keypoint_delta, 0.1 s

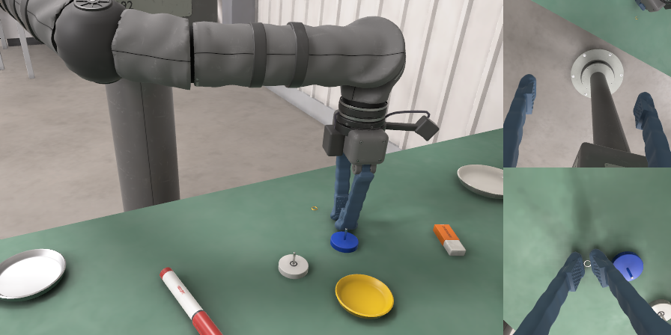R 154 377 533, 0 100 0, 12 0 -99, 9. L 138 12 768, 0 100 0, -73 0 -68, 124. Camera 390, 1 48 88, 100 -2 0

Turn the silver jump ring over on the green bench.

R499502502501499503501499495 L500500500
